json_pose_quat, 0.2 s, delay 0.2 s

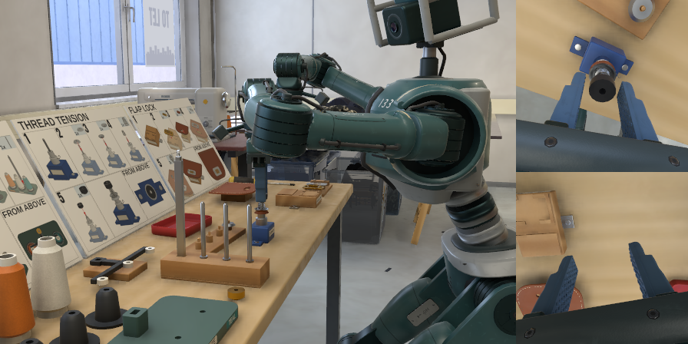R 336 -121 155, 0 0 -100, 0 100 0, 55. L 376 107 100, -2 0 -100, 3 -100 0, 35. Base. Camera 233 1295 358, 12 -98 -17, -99 -12 -1
{"right": {"position": [0.336, -0.121, 0.155], "rotation": [0.001, 0.000, 1.000, -0.001], "gripper": 0.055}, "left": {"position": [0.376, 0.107, 0.100], "rotation": [0.002, 1.000, 0.017, -0.008], "gripper": 0.035}, "base": [0.000, 0.000, 0.000]}

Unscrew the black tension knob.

{"left": {"position": [0.376, 0.106, 0.100], "rotation": [0.005, 0.910, -0.414, -0.004]}}
